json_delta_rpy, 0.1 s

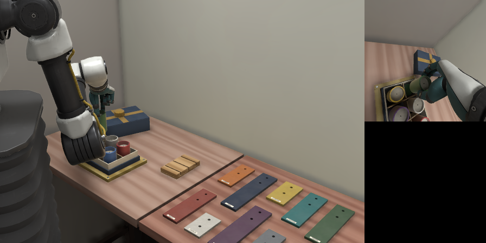R 406 -290 144, 0 0 -100, 99 -14 0, 38, tips 15 20 124, 24 72 125, 6 73 125, -10 43 56, -22 42 51. Base. Camera -1008 -323 758, 89 -16 -42, -18 -98 0

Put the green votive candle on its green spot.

{"arm": {"position": {"x": -0.4, "y": 0.1, "z": -4.5}, "grip": 0.24}}
